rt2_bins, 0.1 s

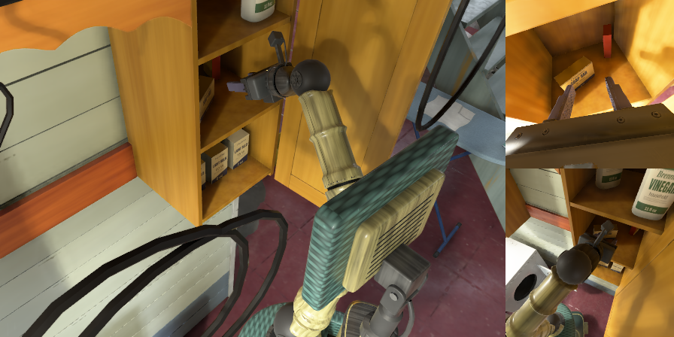R 316 -301 1784, 72 -47 -50, -54 -84 1, 53. Camera 93 529 2366, 15 -69 -71, -96 -28 6

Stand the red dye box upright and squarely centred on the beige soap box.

0 138 113 124 127 128 125 132
